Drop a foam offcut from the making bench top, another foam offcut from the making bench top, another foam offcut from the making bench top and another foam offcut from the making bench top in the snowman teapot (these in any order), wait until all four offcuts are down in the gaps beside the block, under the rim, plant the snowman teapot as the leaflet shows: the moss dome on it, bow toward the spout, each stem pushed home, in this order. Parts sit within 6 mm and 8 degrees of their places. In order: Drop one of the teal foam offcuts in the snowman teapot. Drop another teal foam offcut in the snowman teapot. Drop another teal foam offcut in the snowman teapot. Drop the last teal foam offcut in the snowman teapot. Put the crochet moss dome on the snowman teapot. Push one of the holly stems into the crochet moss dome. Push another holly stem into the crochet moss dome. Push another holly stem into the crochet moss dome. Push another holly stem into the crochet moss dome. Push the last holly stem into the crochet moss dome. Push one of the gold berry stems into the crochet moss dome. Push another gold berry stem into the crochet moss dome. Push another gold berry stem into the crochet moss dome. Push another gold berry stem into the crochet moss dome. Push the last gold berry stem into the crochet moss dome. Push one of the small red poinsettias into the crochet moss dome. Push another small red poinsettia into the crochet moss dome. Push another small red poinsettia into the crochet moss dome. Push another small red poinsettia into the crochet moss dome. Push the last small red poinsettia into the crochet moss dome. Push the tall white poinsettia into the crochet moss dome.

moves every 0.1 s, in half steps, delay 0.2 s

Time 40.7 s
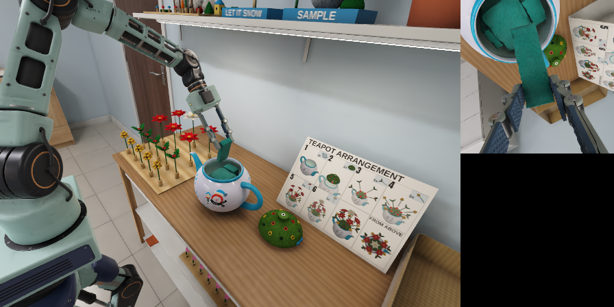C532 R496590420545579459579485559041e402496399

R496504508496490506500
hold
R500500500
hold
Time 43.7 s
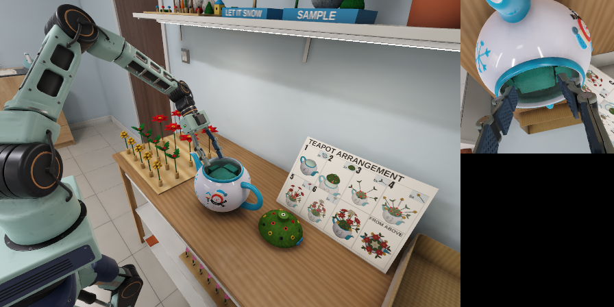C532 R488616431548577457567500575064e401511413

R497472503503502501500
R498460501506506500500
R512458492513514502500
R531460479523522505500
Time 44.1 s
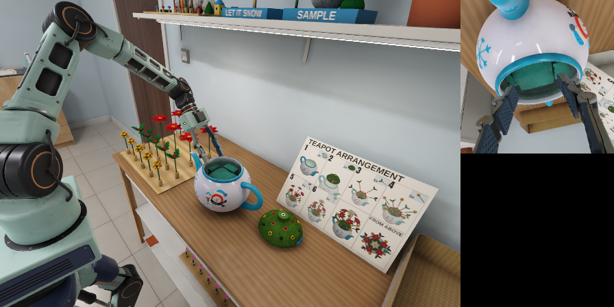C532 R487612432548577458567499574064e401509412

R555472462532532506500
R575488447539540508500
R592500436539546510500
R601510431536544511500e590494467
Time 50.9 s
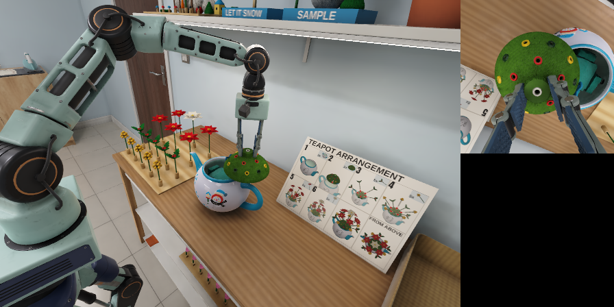C532 R517593409500600500400500509035e430511406

R481500513
R465500523
R452502532498500501500
R440502540
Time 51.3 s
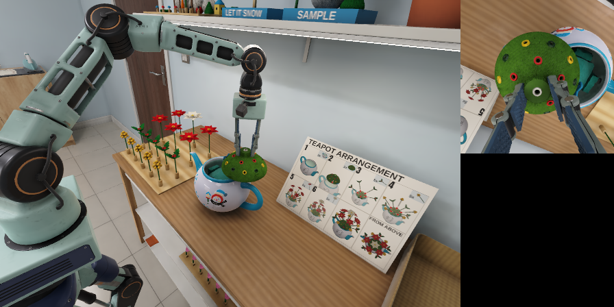C532 R515593411500600500400500509035e428511406

R435506544e444498515
R444512539
R457518530499500503500
R474522517
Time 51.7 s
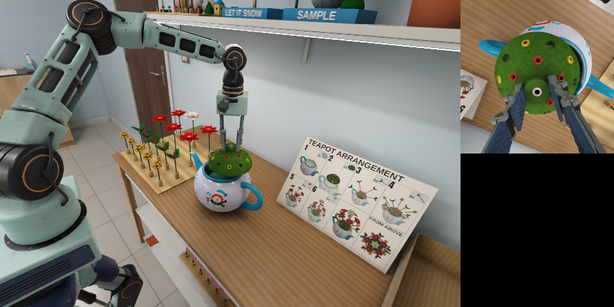C532 R502595419500600499400500509035e417509409

R488526508
R495526504
R498520501
R499512498
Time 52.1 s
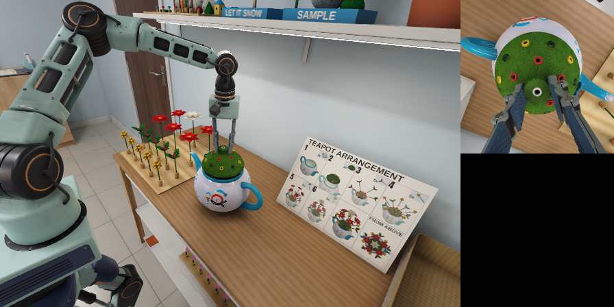C532 R497600423499600499400499509035e413510411

R501506497
R500502500
hold
R500500500
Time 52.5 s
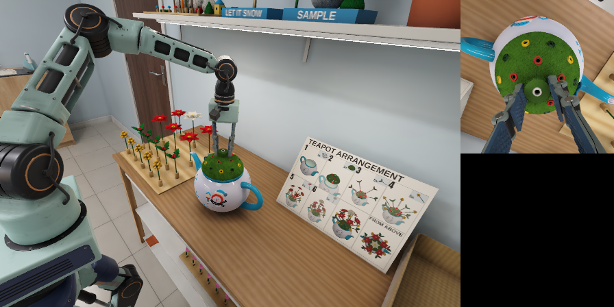C532 R497602423499600499400499509035e413511412

hold
hold
R500500500500500500517
R500502500
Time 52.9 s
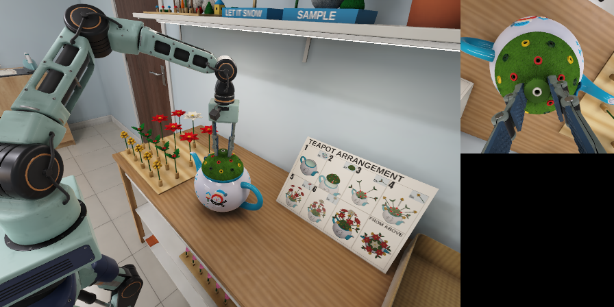C532 R497602423499600499400499509035e413511412

hold
hold
hold
R500492500
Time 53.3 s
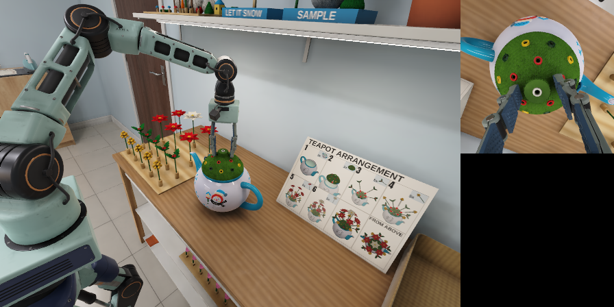C532 R497603423499600499400499509052e413511412

R500482500
R500472500
R500464500
R500464500
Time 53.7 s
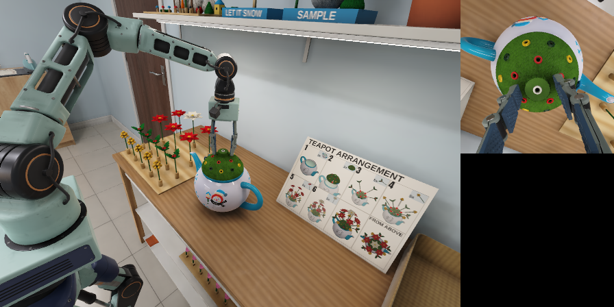C532 R497600423499600499400500509052e413510411

R500470500
R500482500
R500492500
hold
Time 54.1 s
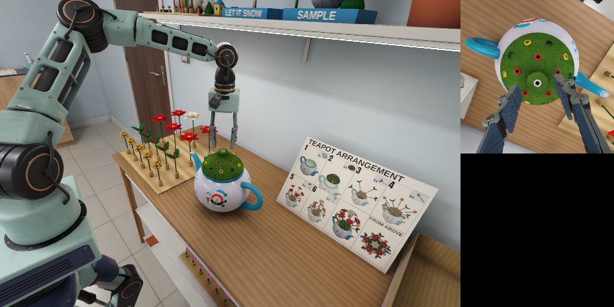C532 R497593423499600499400500509052e412508409

hold
R498500501500498500465
R496498501502490499500
R492496503504480501500e497492492
R488496502508464504500e499482485
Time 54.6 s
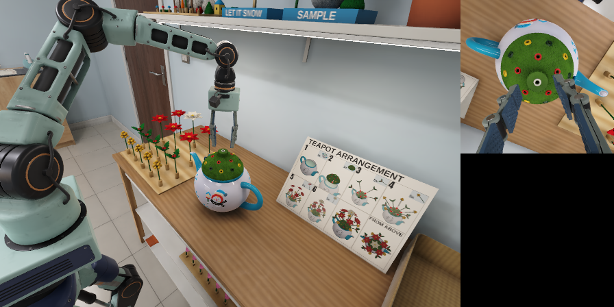C532 R497593423499600499400499509052e412507409

R482496502512446504500e501470472
R475496502516432503500
R469498502517424500500
R467504503518422498500
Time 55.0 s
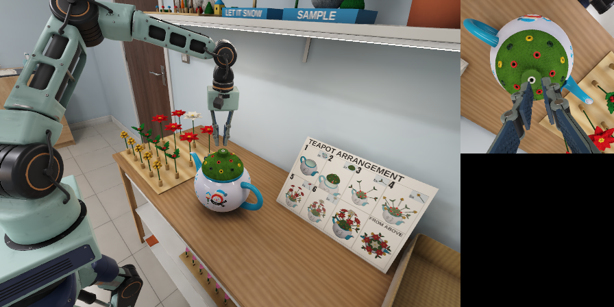C532 R494592423497600504402498481017e412503405

R465512504520420497500
R463520502520420495500
R461526503521420493500e508476463
R460532506524422490500e510480469
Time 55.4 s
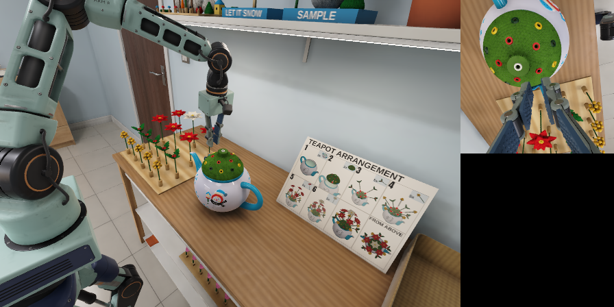C532 R487593424492598516429505429017e412494394

R460538506526422489500e515484469
R460542507525422487500e519490474
R457546511526422485500e521494480
R456548513530426481500e523498488
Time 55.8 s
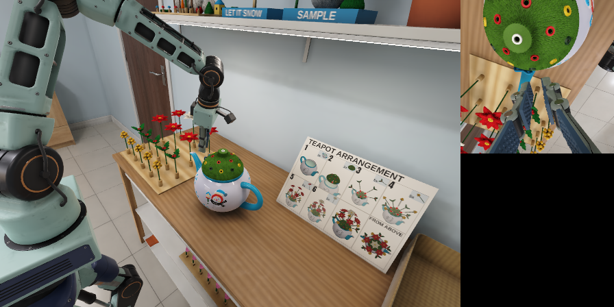C532 R478600425486596526482523404017e415489387

R457550515531426481500
R460552518533428478500
R459554523534430476500
R459554527536430475500
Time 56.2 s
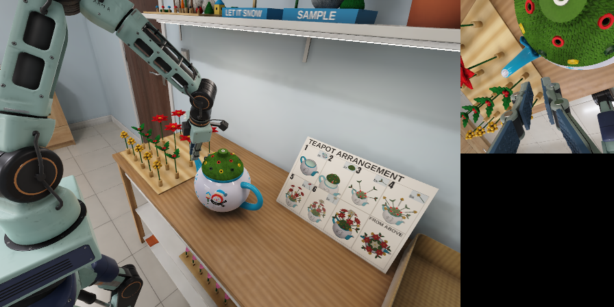C532 R468611428480591537541542419017e420489384

R460554531539430472500e543528519
R461554533540434469500e544534523
R460552537543434466500e547540526
R465548540545438465500
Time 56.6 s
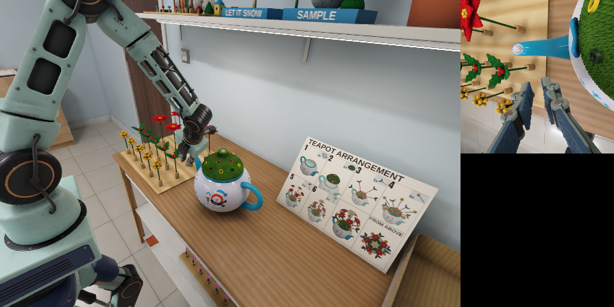C532 R459623434474583549581546465017e429493386

R466546542545442465500
R469538540541450467500
R474532536538458470500
R482524527528470478500
